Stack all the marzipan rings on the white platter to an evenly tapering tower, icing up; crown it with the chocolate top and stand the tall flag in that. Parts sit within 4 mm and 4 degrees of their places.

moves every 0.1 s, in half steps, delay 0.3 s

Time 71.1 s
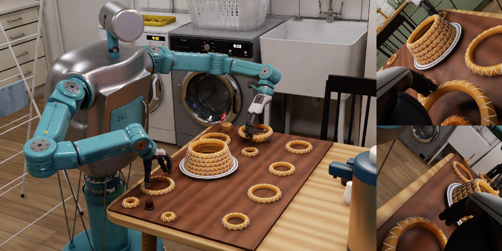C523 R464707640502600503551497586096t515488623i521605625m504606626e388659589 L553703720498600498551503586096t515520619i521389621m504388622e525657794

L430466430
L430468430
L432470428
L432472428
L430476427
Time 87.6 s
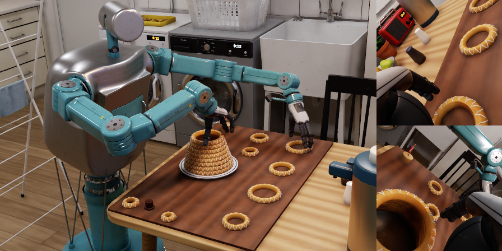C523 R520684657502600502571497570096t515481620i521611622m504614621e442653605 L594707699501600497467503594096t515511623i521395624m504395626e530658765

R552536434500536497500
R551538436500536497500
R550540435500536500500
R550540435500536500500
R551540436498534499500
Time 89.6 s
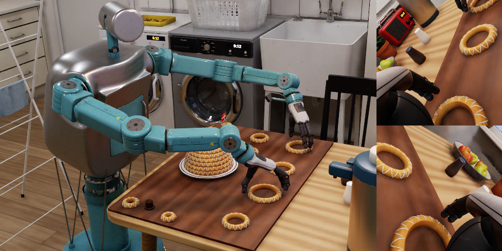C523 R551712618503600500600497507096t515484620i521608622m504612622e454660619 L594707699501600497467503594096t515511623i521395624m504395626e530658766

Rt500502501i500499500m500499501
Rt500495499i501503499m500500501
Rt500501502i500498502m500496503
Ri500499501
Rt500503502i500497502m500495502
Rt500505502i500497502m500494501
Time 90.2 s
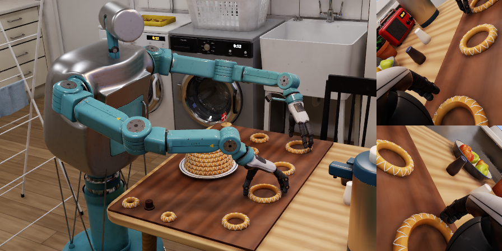C523 R551712618503600500600497507096t515485621i521608623m504610624e454660620 L594707699501600497467503594096t515511623i521395624m504395626e530658766

Rm500495500
Rt500504501i500497501m500496500
Rt500499500i500495501m500501500
Ri500493501m500501500
Rt500503501i500497500
Rt500512503i500498501m500497500
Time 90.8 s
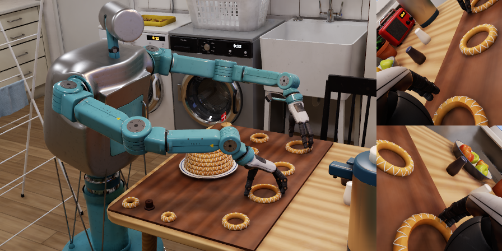C523 R551712618503600500600497507096t515490624i521602625m504603625e454660620 L594707699501600497467503594096t515511623i521395624m504395626e530658766

Rt501520504i500495502m500495500
Rt501523504i500489503m500493501
R500498500t500519503i499487503
R500494500
R500488500m500493500
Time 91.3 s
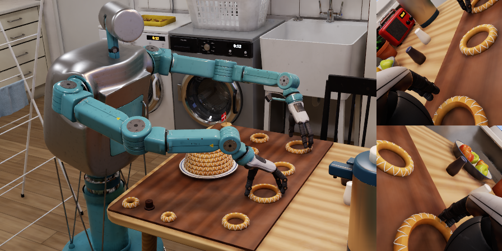C523 R550712618503600500600497507094t515493625i521602626m504603625e454660620 L594707699501600497467503594096t515511623i521395624m504395626e530658766

R500480500e499484492
R499468502
R496454505
R485434519
R475420533
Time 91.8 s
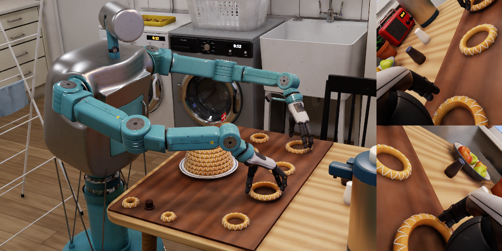C523 R550708618503600500600497507092t515494625i521600626m504601625e453657618 L594707699501600497467503594096t515511623i521395624m504395626e531658766

R464420548
R455428559
R448438566
R446444572e477472475
R442452576
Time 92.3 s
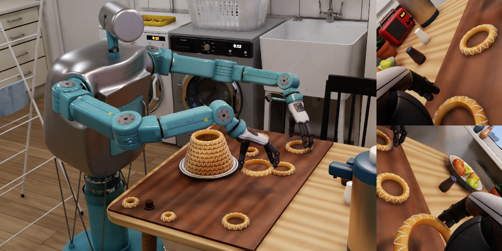C523 R543689628504600500600496507092t515494625i521600626m504601625e447651609 L594707699501600497467503594096t515511623i521395624m504395626e531658766

R439458580
R439464580
R440470582
R439480584
R437486583e508484506
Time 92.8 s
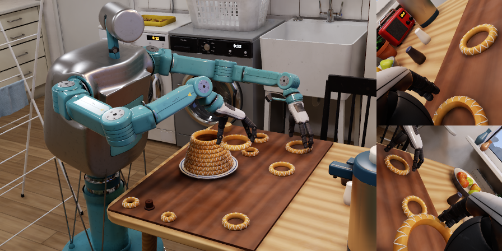C523 R527676648504600500600496507092t515494625i521600626m504601625e443645604 L594707699501600497467503594096t515511623i521395624m504395626e531658766

R442498576
R450512565
R469524544
R483530525
R492520511
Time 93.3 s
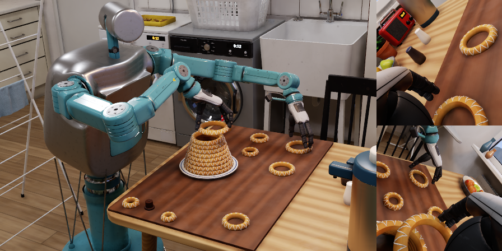C523 R511674668504600500600496507092t515494625i521600626m504601625e445643606 L594707699501600497467503594096t515511623i521395624m504395626e531658766

hold
R500500500
hold
L500502500
R500506500 L500512500502498501500
R498512499 L500522500
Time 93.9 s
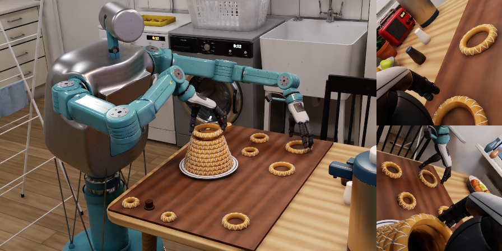C523 R508678671503600500600497507092t515494625i521600626m504601625e446645607 L594707699501600497467503594096t515511623i521395624m504395626e531658766

R498514499 L500526500
R500510500 L502522501
L500514500
R500502500
hold
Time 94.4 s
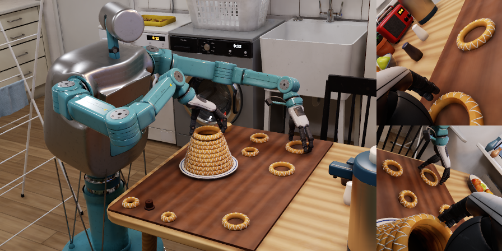C523 R508681671503600500600497507092t515494625i521600626m504601625e445647607 L594712699501600498466503594096t515511623i521395624m504395626e530660764

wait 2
Rt500515502i500489502m501494501 Lt500501500i500499500
Rt500507501i500495501m500497500 Lt500497501i500503501m500504500
Rt500501500i500501500m500501500 Li500504501
Rt500499500 Lt500495501i500505501m500504500
Ri500502500m500502500 Lt500495501i500502500m500504500
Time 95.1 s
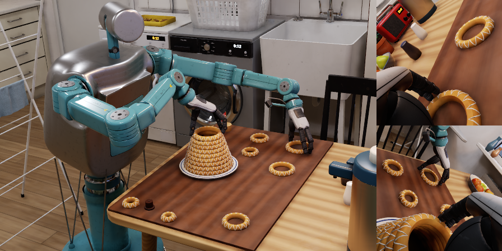C523 R508681671503600500600497507092t515493625i521600626m504601626e445647607 L594713699501600498466503594096t515512623i521394624m504395626e530660764

Rt500499500i500502499m500502500 Lt500495500i500495499m500504500
Rt500498500i500503499m500503500 Lt500501500m500504500
Rt500492497i500511495m500506498 Lt500501500m500505500
Rt501491496i500514493
Rt501495498i500506497 Lt500494501i500499500m500501500
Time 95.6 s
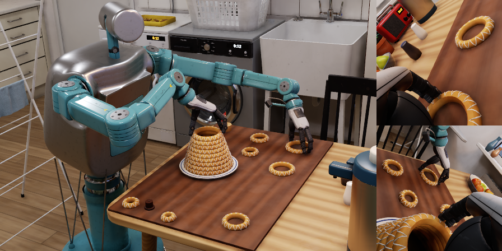C523 R508681671503600500600497507096t515491624i521602626m504604625e445647607 L594713699501600498466503594090t515506624i521401626m504402625e530660764

Ri500501499 Lt500486502i500505501m500501500
Lt500480502i500509502m500504500
Lt500483502i500509502m500507500
R501488496 L500498500i499509502m500510500
R501470488 L500496500t500485501
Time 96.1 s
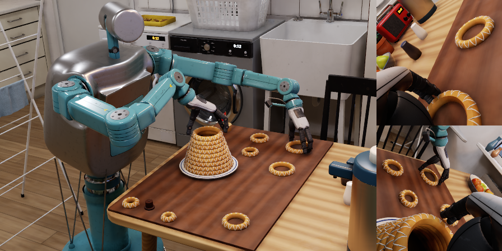C523 R508681671503600500600497507096t515484621i521607624m504609624e445647607 L594713699501600498466503594087t515504625i521400626m504403625e530660764

R506474462 L500490500
R512496428 L500482500
R515518404e445510460 L496470499e504480511
R517528395e441512462 L488458496
R516532397 L467444490
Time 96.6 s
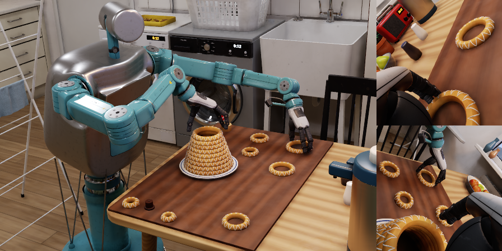C523 R509677666503600500600497508096t515484621i521605624m504609624e441646603 L594711699501600498466503594085t515502625i521402627m504404626e530659765

R515536398 L439438481
R516536397 L421436475
R516536397 L412440473
R516536399 L408446473
R516538399 L405452470
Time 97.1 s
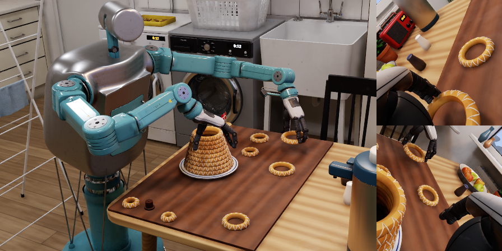C523 R514685638503600501600497508096t515484621i521605624m504610623e428650595 L585698696501600498466503594084t515502625i521402627m504404626e531653775

R516538399 L403454469
R516538399 L403456469e503478502
R516540399e503508502 L403458469e505476494
R516540399 L403462469
R514536405 L400464469
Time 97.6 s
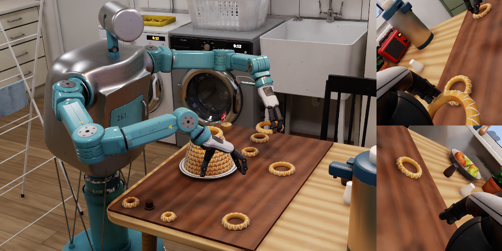C523 R519695611503600501600497508096t515484621i521605624m504610623e423654594 L559684687502600498466503594084t515502625i521402627m504404626e531648779

R514534415 L400466469
R512528431 L399470468t499484501i500508502
R509522449 L397476467
R504514468 L403484469
L412494473e500484450
